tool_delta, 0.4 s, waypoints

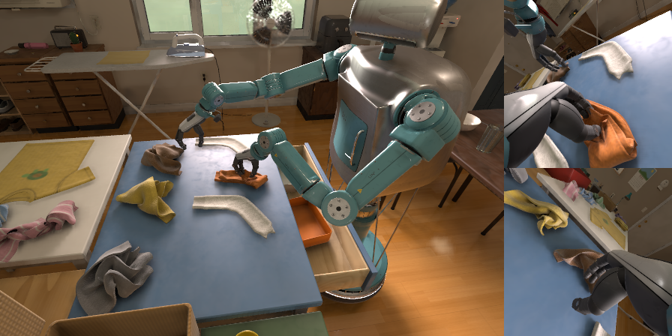R -235 598 882, 0 100 0, -98 0 -21, 45, tips 15 17 124, 21 77 125, 4 77 125. L -14 641 759, 0 100 0, 84 0 -55, 25, tips 15 -27 124, 21 -67 125, 4 -66 125. Base. Camera 785, 0 63 78, 100 -1 0

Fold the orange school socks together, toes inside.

R499501501500500500499t500500500i500500499m500500500 L500500492500500500508t500504500i500496500m500496500 B500500500
